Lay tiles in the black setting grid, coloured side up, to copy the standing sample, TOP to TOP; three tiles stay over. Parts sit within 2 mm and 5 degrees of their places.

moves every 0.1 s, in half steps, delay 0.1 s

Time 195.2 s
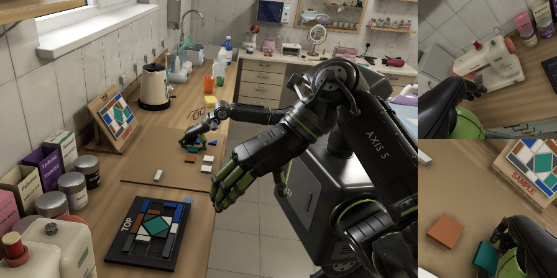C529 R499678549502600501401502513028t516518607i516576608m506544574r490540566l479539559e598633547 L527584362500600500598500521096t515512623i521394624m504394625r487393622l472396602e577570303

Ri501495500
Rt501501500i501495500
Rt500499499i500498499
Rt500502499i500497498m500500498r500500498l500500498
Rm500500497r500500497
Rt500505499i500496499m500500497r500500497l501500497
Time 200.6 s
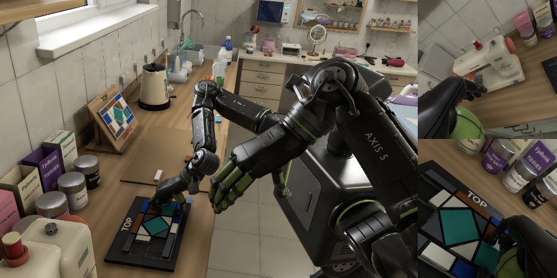C529 R482674448499600500401499511022t517521607i517571608m506545563r490543556l478542551e509601518 L526584361500600500598499521096t515512623i521394624m504394625r487393622l472396602e577570303

Rt499497500i499504500m500500501r500499501l500500501
Rm500499504r500499502l500498503
hold
Rr500499502l501499502
hold
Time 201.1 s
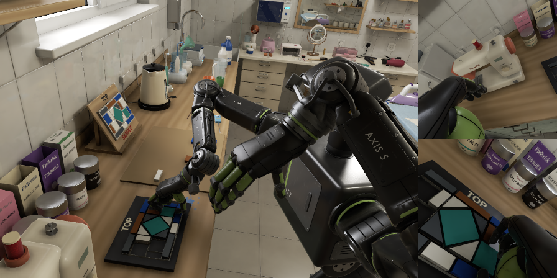C529 R482674448499600500401499511027t516518607i516575608m506544566r490542558l478540553e509601518 L526584361500600500598499521096t515512623i521394624m504394625r487393622l472396602e577570303

Rr500500502
Rr500500501
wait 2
R502488501t500499500i500502500
R503478505502498501500
R505474525m500500503r500500502l500500502
